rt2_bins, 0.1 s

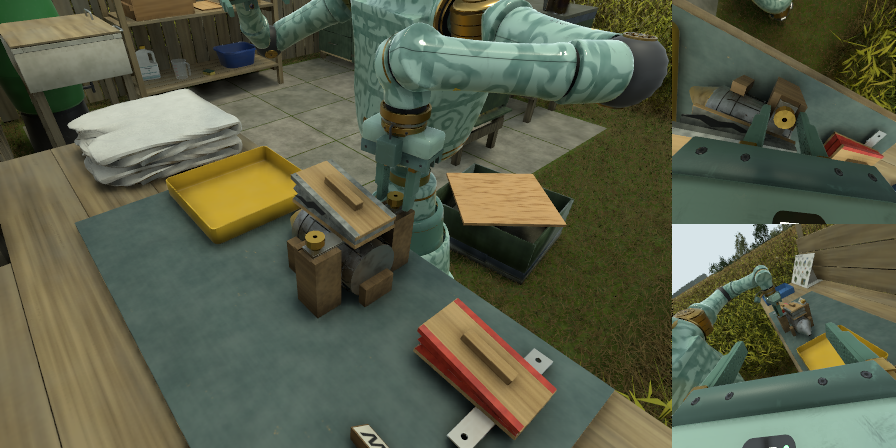R 402 -58 1236, 5 98 -21, 99 -8 -13, 110. L 358 439 1032, 1 -2 -100, -43 90 -2, 37. Base. Camera 683 891 1397, -35 -71 -61, -90 44 0

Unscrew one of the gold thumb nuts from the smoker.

0 128 128 128 128 128 128 0 128 128 128 128 128 153 217 128 128 128
